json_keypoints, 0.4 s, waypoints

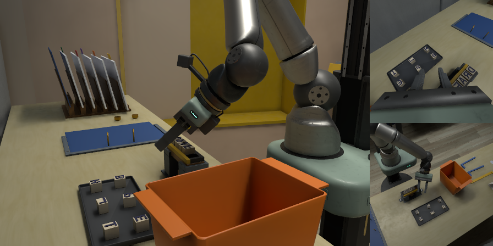R 485 55 129, 55 -45 -70, -64 -77 0, 35. Camera 703 679 360, -37 -88 -28, -92 39 -2
{"arm": {"points": [419.0, 109.9, 213.3, 502.4, 76.4, 129.2, 467.7, 34.2, 129.3]}}

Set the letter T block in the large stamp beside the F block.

{"arm": {"points": [438.2, 96.2, 209.2, 527.7, 103.9, 125.1, 515.7, 50.6, 125.2]}}
